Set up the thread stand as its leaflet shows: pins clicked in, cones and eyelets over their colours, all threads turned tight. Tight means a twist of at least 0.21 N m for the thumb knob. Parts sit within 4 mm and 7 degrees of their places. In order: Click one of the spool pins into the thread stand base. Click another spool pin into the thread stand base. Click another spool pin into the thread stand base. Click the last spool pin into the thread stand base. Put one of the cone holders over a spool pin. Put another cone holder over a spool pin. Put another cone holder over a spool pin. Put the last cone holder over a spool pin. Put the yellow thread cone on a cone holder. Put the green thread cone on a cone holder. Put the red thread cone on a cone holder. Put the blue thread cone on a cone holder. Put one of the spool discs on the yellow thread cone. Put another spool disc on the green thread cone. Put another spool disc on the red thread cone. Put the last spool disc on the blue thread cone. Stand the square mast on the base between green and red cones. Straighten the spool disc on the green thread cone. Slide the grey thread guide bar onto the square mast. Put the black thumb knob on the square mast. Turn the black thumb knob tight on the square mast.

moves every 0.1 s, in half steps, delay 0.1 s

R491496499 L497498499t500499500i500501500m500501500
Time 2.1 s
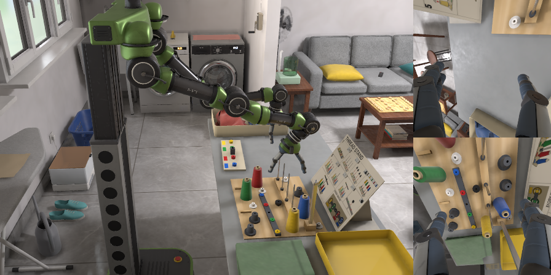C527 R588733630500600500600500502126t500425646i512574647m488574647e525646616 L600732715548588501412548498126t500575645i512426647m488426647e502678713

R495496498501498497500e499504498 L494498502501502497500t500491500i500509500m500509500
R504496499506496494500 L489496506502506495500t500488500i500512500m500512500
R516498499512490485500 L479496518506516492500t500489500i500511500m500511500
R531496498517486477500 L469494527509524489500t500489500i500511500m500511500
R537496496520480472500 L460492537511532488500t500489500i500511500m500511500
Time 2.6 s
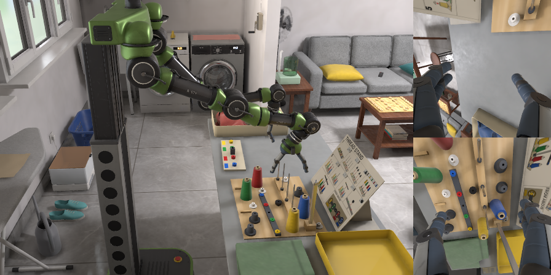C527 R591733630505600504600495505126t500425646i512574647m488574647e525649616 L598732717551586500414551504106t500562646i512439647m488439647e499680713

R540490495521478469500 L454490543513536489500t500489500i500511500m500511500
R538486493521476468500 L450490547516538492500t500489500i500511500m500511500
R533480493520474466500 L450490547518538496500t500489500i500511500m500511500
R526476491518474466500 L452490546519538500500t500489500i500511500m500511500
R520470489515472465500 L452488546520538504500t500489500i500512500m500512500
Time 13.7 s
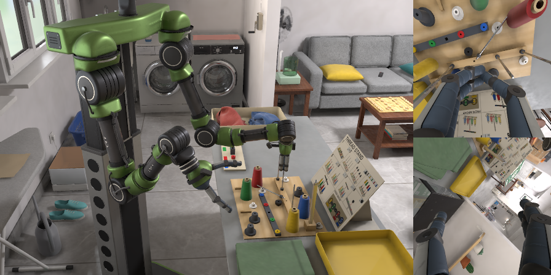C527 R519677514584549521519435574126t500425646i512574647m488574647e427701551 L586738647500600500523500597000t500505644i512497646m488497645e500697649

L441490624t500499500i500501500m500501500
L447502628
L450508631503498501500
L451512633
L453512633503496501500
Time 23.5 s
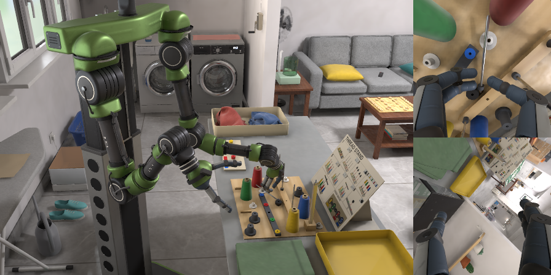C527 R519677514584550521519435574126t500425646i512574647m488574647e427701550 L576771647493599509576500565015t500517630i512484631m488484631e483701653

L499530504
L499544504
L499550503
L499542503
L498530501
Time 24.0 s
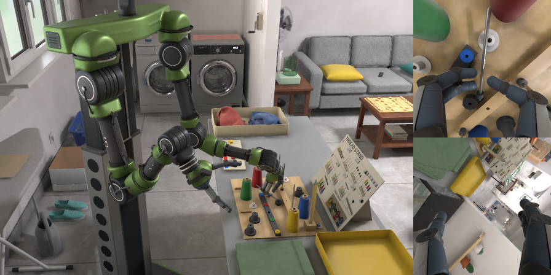C527 R519677514584550521519435574126t500425646i512574647m488574647e427701550 L576778648493599509576500565015t500517630i512484631m488484631e485701652

L498516501
hold
hold
hold
Lt500496500i500504500m500504500
Lt500495500i500505500m500505500
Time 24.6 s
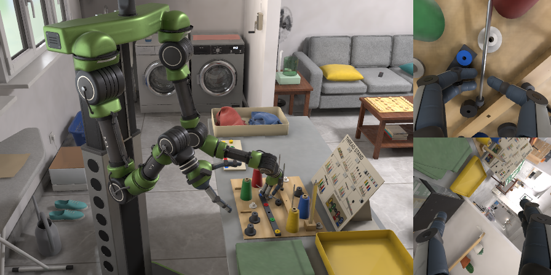C527 R519677514584549521519435574126t500425646i512574647m488574647e427701550 L576781648493599509576500565015t500517630i512484631m488484631e486701652

Lt500495500i500505500m500505500
Lt500495500i500505500m500505500
Lt500495500i500505500m500505500
Lt500499500i500505500m500503500
Lt500498498i500501498m500501498
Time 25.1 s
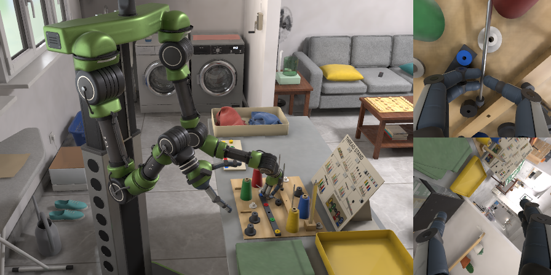C527 R519677514584550521519435574126t500425646i512574647m488574647e427701550 L576781648493599509576500565002t500510630i512490632m488491631e486701652

Lt500496496i500502497m500503497
Lt500494496i500503497m500504497
L500498500
hold
Li500504498
L498498501
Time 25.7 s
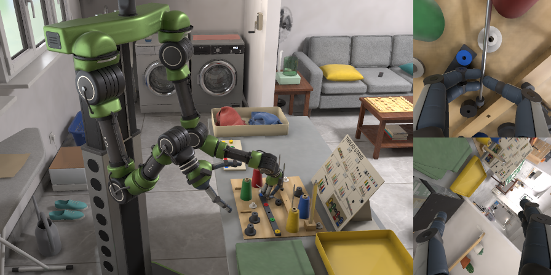C527 R519677514584550521519435574126t500425646i512574647m488574647e427701550 L576781648493599509576500565001t500509629i512491630m488491630e486701652

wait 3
L498496501
L498492501
L498488501
L498484501
L498480501
L498476501
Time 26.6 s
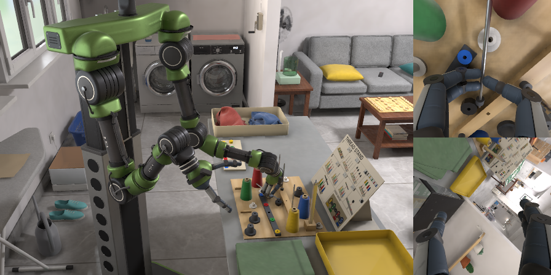C527 R519677514584550521519435574126t500425646i512574647m488574647e427701550 L576780648493599509576500565001t500509629i512491630m488491630e485701652

L500476500
L498484501
hold
L498496501
hold
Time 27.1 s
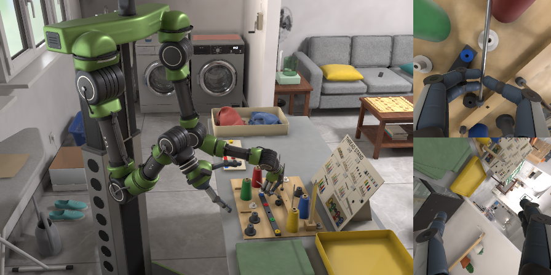C527 R519677514584550521519435574126t500425646i512574647m488574647e427701550 L576776648493599509576500565001t500509629i512491630m488491630e484701653

hold
hold
hold
L500500500
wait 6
L498480501
L497460503
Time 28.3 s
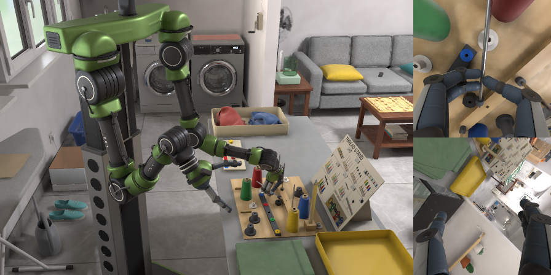C527 R519677514584550521519435574126t500425646i512574647m488574647e427701550 L576776648493599509576500565001t500509629i512491630m488491630e485701652

L492424507503502501500
L483400512508504506500
L466390524518508509500
L450400538529512511500
L437424549537514515500
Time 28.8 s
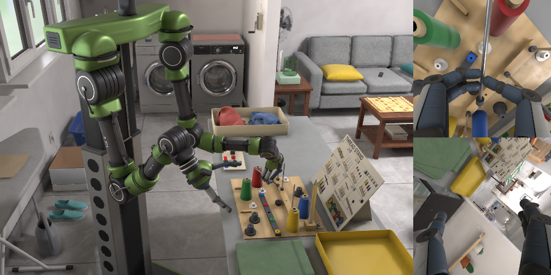C527 R519677514584549521519435574126t500425646i512574647m488574647e427701550 L573758651491598515578498562001t500509629i512491630m488491630e481701653

L432446553539516516500
L432466553539516516500
L432478555539516516500
L435488556541516515500
L438494559541516515500
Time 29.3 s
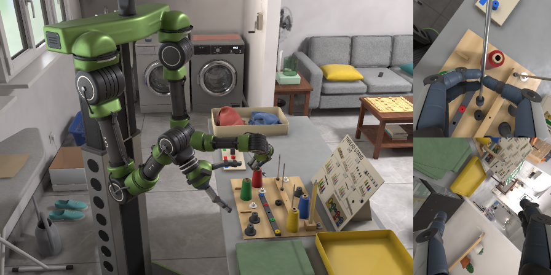C527 R519677514584549521519435574126t500425646i512574647m488574647e427701550 L558748663484588544586490550001t500509629i512491630m488491630e471702656

L446500565541516515500
L452502569539516516500
L460506573539516516500
L465508576539518516500
L470510580541518515500t500496499
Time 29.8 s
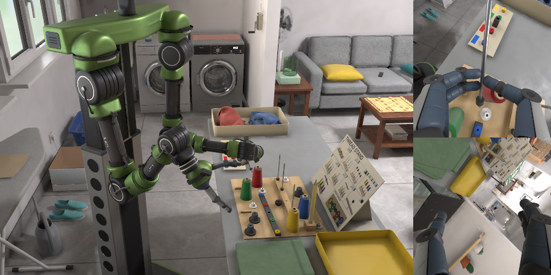C527 R519677514584549521519435574126t500425646i512574647m488574647e427701550 L548748678482569570592488536001t500509629i512491630m488491630e461702659

L473512581541518514500
L475514582541516514500
L477514582539516514500
L476514584539516516500
L476512584539518516500
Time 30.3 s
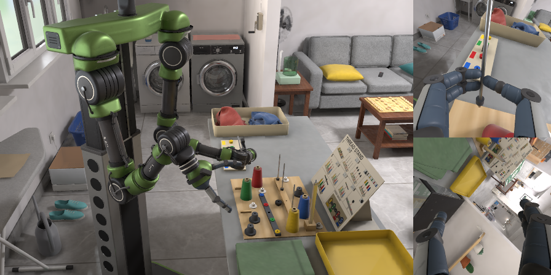C527 R519677514584549521519435574126t500425646i512574647m488574647e427701550 L543750697486543589597490521001t500509630i512491630m488491630e454701660

L477512586541518514500
L476514584541518514500
L476520584539518514500
L479526579537516515500
L483534561527512512500
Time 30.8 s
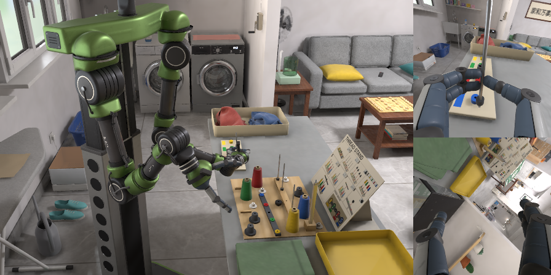C527 R519677514584549521519435574126t500425646i512574647m488574647e427701550 L538753716495513599600497506001t500509630i512491630m488491630e451701656

L488538540517508507500
L494528519510506503500
hold
hold
hold
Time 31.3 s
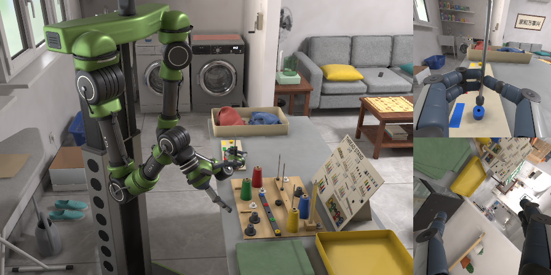C527 R519677514584550521519435574126t500425646i512574647m488574647e427701550 L537759722500502600600501500001t500509630i512491630m488491630e455701654

hold
hold
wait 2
L498500501t500496497
L498502501
L497506499
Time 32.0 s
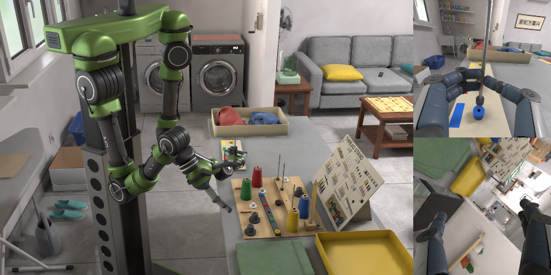C527 R519677514584550521519435574126t500425646i512574647m488574647e427701550 L537759722500502600600501500001t500509629i512491630m488491630e455701654

L497506499
L497506499
hold
L498504501
L498504501
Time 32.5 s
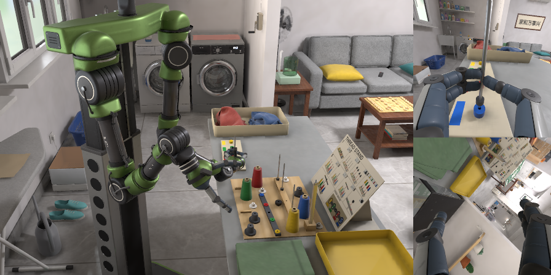C527 R519677514584550521519435574126t500425646i512574647m488574647e427701550 L537760722500502600600501500001t500509629i512491630m488491630e456701654

L498504501
L500504500
L500504500
L498506501
hold
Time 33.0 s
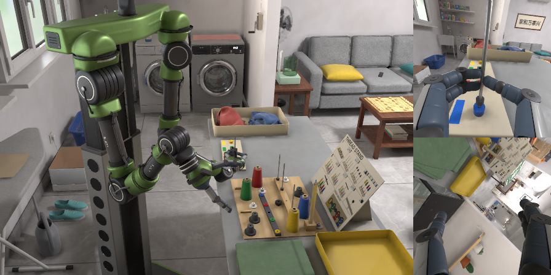C527 R519677514584550521519435574126t500425646i512574647m488574647e427701550 L537761722500502600600501500001t500509629i512491630m488491630e457702654

L498504501
L498504501
hold
hold
hold
L499502503t500493495i500506497m500506497
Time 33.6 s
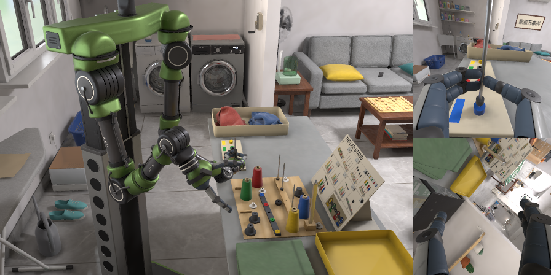C527 R519677514584549521519435574126t500425646i512574647m488574647e427701550 L537762722500502600600501500001t500509629i512491630m488491630e458702655

L499504503t500489492i500509495m500510495
Lt500489492m500510494
L498506501t500489493i500510495
L498508501
L498510501
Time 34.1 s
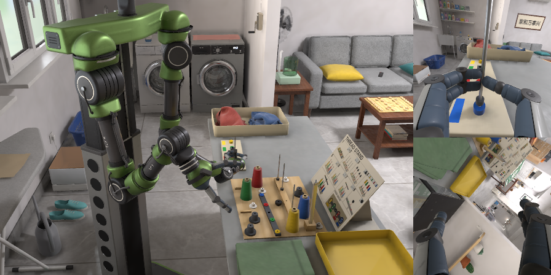C527 R519677514584549521519435574126t500425646i512574647m488574647e427701550 L537763722500502600600501500000t500508628i512491630m488491630e458702655

hold
hold
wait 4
Lt500495497i500505497m500505497
Lt500501500i500501500m500501500
Lt500501500i500499500m500499500
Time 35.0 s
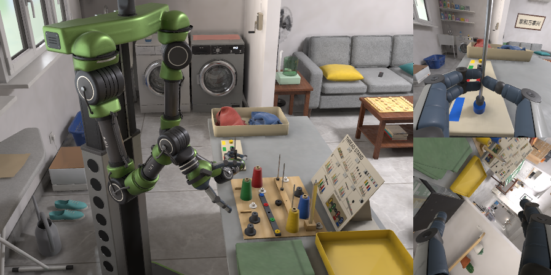C527 R519677514584549521519435574126t500425646i512574647m488574647e427701550 L537763722500502600600501500001t500509628i512491630m488491630e459702655

Lt500502500i500497500m500497500
Lt500503500i500496500m500496500
Lt500508500i500491500m500492500
Lt500515501i500486500m500485500
Li500488500
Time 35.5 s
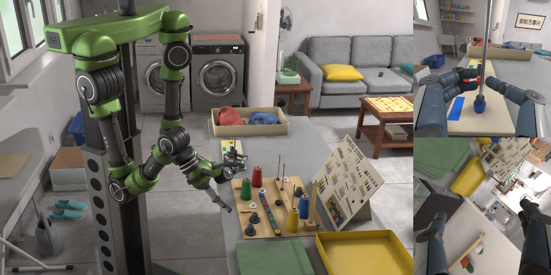C527 R519677514584550521519435574126t500425646i512574647m488574647e427701550 L537764722500502600600501500014t500516628i512484631m488485630e459702655

Lm500492500
hold
hold
Lt500501500
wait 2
Lt500502502i500498502m500498502
Lt500513511i500488510m500488510
Lt500530517i500470517m500470517
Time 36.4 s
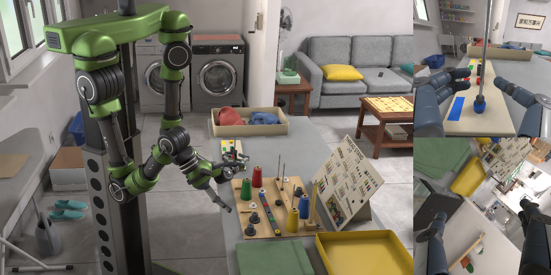C527 R519677514584550521519435574126t500425646i512574647m488574647e427701550 L537764722500502600600501500036t500528630i512474631m488474631e459702655

Lt500539513i500464513m500464513
Lt500532505i500470506m500470506
Lt500519499i500481500m500481500
Li500490499m500490499
hold
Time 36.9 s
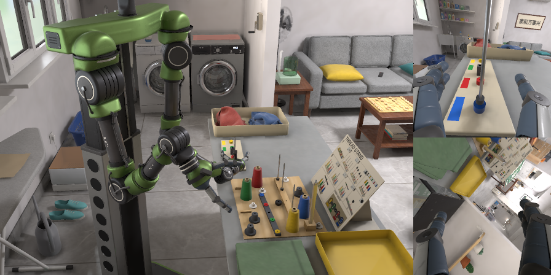C527 R519677514584550521519435574126t500425646i512574647m488574647e427701550 L537764722500502600600501500124t500572646i512430648m488431648e459702655

hold
L498494501495496498500t500491500i500508500m500509500
L498490501490494495500t500487500i500512500m500512500
L500482500482488489500t500488500i500511500m500511500
L499476498476484485500t500489499i500510499m500510499
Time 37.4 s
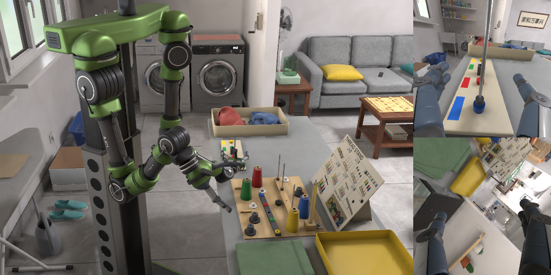C527 R519677514584550521519435574126t500425646i512574647m488574647e427701550 L537763722497505600600499503110t500564646i512436647m488437647e458702655

L501470497470482481500t500488500i500510500m500511500
L501468497468482479500t500488500i500511500m500511500
L502468499468480479500t500487500i500511500m500512500
L502468499468480479500t500488500i500511500m500511500
L502470499468478479500t500488500i500511500m500511500
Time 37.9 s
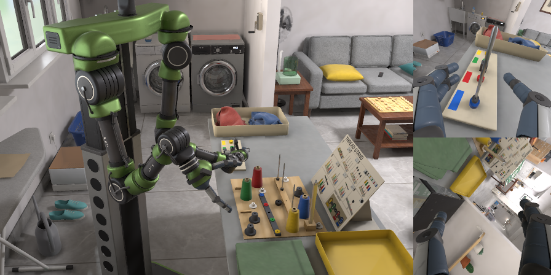C527 R519677514584549521519435574126t500425646i512574647m488574647e427701550 L537757722486529595598488518076t500546645i512452647m488453647e453701654

L502470499466480480500t500488500i500511500m500512500
L500470500466480480500t500488500i500512500m500512500
L500470500466480480500t500488500i500512500m500512500
L500472500468480479500t500488500i500512500m500512500
L500472500468478479500t500490500i500513500m500513500
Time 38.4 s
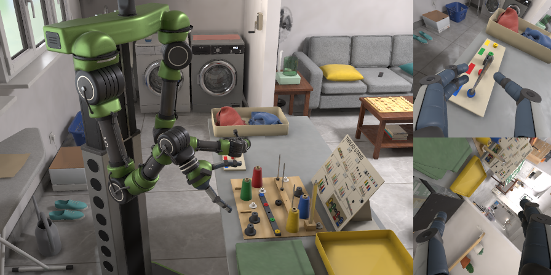C527 R519677514584549521519435574126t500425646i512574647m488574647e427701550 L537752721479554581591481537040t500527646i512469647m488470647e452701653

L500472500468478479500t500495500i500508500m500506500
L500470500466480480500t500497500i500506500m500506500
L500470500466480480500t500497499i500503499m500503499
L498470501468480479500t500490496i500507497m500508497
L499472503468480479500t500499500i500502500m500501500
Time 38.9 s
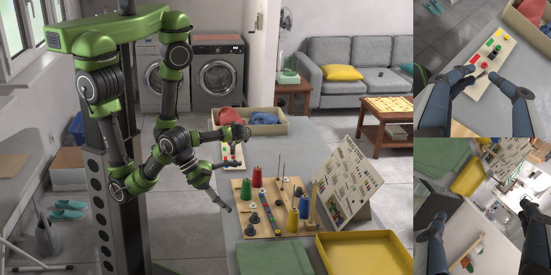C527 R519677514584550521519435574126t500425646i512574647m488574647e427701550 L538746720477576561581479556020t500519645i512481647m488481646e453701652

L499472503468480479500t500503501
L499472503466480480500
L498472501466480480500t500502501
L498472501466478480500
L499470503468478479500
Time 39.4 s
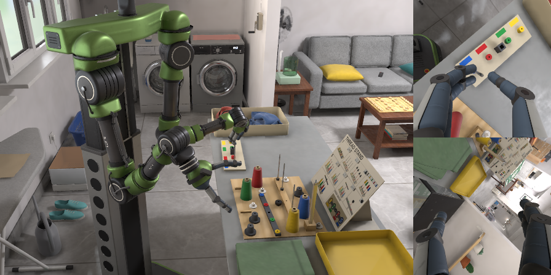C527 R519677514584549521519435574126t500425646i512574647m488574647e427701550 L538741720483592536568484572020t500519645i512482647m488482647e457701651

L499470503468480479500
L496470501468480479500
L496472501468480479500
L496472501468480481500
L496478501474484486500
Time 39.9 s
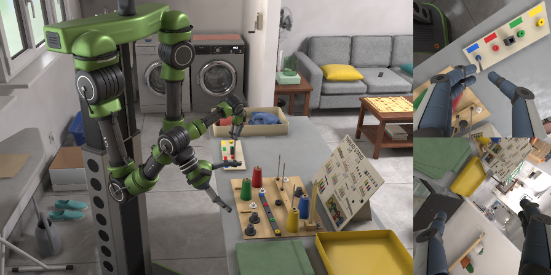C527 R519677514584550521519435574126t500425646i512574647m488574647e427701550 L538735720494599511554494584020t500519646i512482647m488482647e462702652

L498482501482490489500
L498490501490494495500
hold
hold
hold
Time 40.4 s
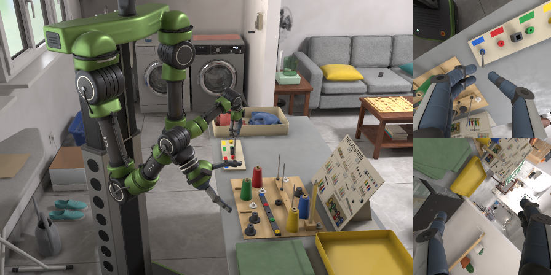C527 R519677514584550521519435574126t500425646i512574647m488574647e427701550 L538732719500600500548501588020t500519646i512482647m488482647e465702654

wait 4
L498508501499500498500
L497520503
L497546503497500499500
L498570501
L497592499
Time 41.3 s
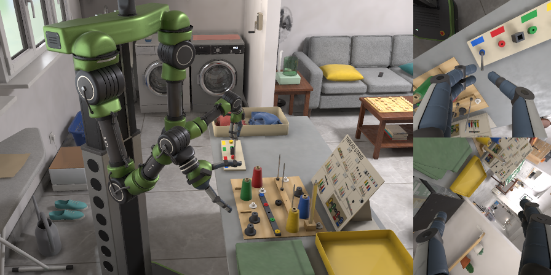C527 R519677514584550521519435574126t500425646i512574647m488574647e427701550 L538737720500600499548501588020t500519646i512482647m488482647e464702653

L497602499
L497598499
L497586499
L497564499
L497542499
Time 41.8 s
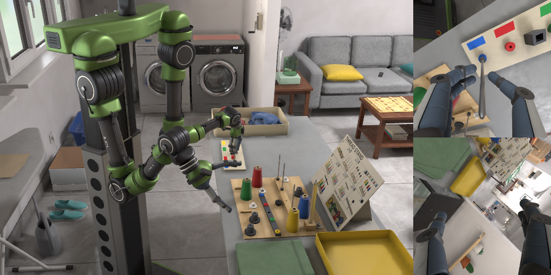C527 R519677514584550521519435574126t500425646i512574647m488574647e427701550 L538757719500600498548501588020t500519646i512482647m488482647e462702652

L498522501
hold
hold
hold
hold
Lt500495500i500506500m500505500
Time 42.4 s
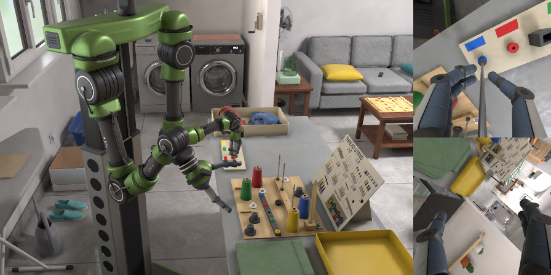C527 R519677514584549521519435574126t500425646i512574647m488574647e427701550 L538761720500600499548501588020t500519646i512482647m488482647e462702651

hold
Lt500495500i500506500m500505500
Lt500495500i500506500m500505500
Lt500495500i500506500m500505500
Lt500495500i500506500m500506500
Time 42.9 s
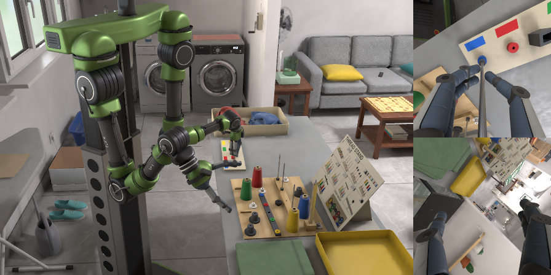C527 R519677514584549521519435574126t500425646i512574647m488574647e427701550 L538761720500600499548501588006t500512646i512490647m488488647e462702651

Lt500495500i500506500m500506500
Lt500499500i500502499m500501500
Lt500497498i500505497m500502498
Lt500494496i500507496m500503497
Lt500492496i500508496m500505497
Lm500503499
hold
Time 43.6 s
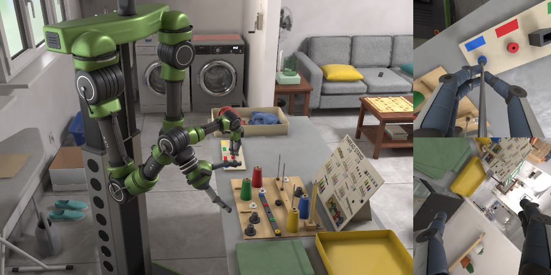C527 R519677514584549521519435574126t500425646i512574647m488574647e427701550 L538761720500600499548501588000t500507644i512492647m488497644e462702651

Li500508497
L497500499
L497496499
L498502501
L498512501
L498524501t500497499i500507497m500499500
L497532499t500496499m500501500
L497532499t500495498i500508496
Lt500493497m500502499
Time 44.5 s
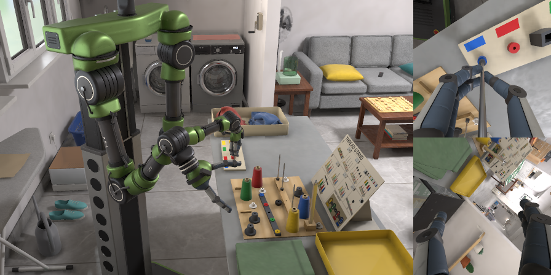C527 R518677514584549521519435574126t500425646i512574647m488574647e427701550 L538763720500600499548500588000t500507645i512492647m488496645e462702652

L496518499t500494497
L496502501
L496496501
L498496501
hold
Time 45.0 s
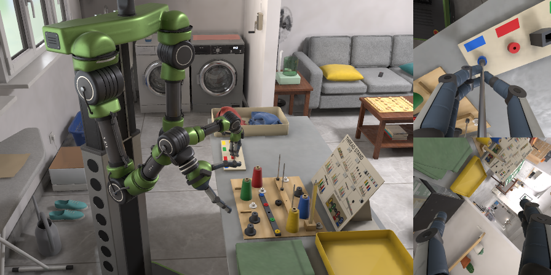C527 R519677514584550521519435574126t500425646i512574647m488574647e427701550 L538762719500600499548501588000t500507644i512492647m488497644e462702652

hold
Lt500496498i500506498m500499500
Lt500498499i500504499m500498501
Lt500499499i500502499m500499500
L498498501t500499500i500500499m500501500
Lt500501500i500499500m500499500
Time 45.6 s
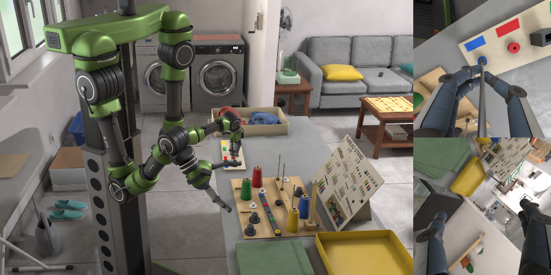C527 R519677514584550521519435574126t500425646i512574647m488574647e428701550 L538762719500600499548501588000t500508645i512491647m488496645e462702651

Lt500502500i500498500m500498500
Lt500504500i500496500m500496500
Lt500507500i500494500m500493501
Lm500492501
hold
Lm500496501
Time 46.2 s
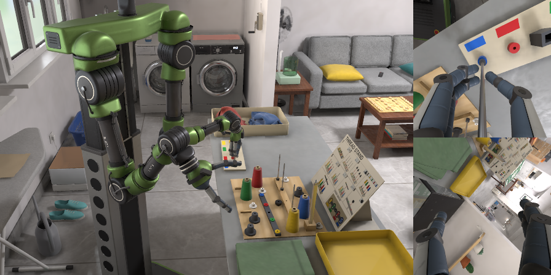C527 R519677514584550521519435574126t500425646i512574647m488574647e427701550 L538762719500600499548501588011t500515645i512485647m488488646e462702651

Lt500501501
Lm500498501
Li500500499
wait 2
L498482501t500503500i500497500m500497500
L498462501
L498432501
L497410499
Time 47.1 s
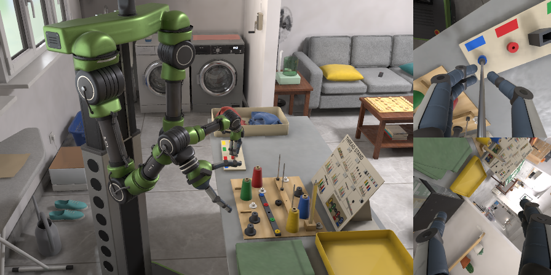C527 R519677514584550521519435574126t500425646i512574647m488574647e427701550 L538760720500600499548501588018t500518646i512483646m488483647e462702651

L498394501
L501390497
L519402476500496500500
L541418452500492500500
L566446427500488500500
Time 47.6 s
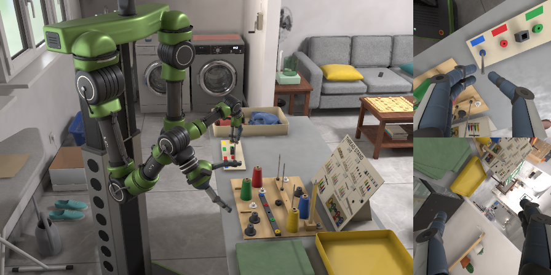C527 R519677514584549521519435574126t500425646i512574647m488574647e427701550 L539739718500600499548501588020t500519646i512482646m488482647e464702653

L579470409500486500500
L588486400500484500500
L589494397500482500500
L590496399498482501500
L590496399498484501500
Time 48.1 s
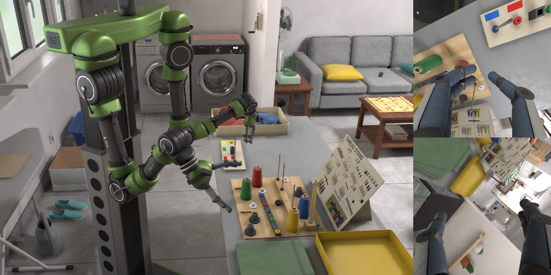C527 R519677514584550521519435574126t500425646i512574647m488574647e427701550 L556731700500600500538500592020t500519646i512482646m488482647e471702658

L590494399500484500500
L589494397500484500500
L588494398500482500500
L588496398499484498500
L586502401499484498500
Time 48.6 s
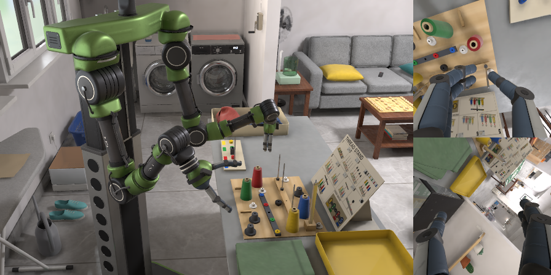C527 R519677514584550521519435574126t500425646i512574647m488574647e427701550 L576731677500600500526500597020t500519646i512482646m488482647e489700657

L582508406499484498500
L563518430
L538524455498492501500
L516520480
L504510492
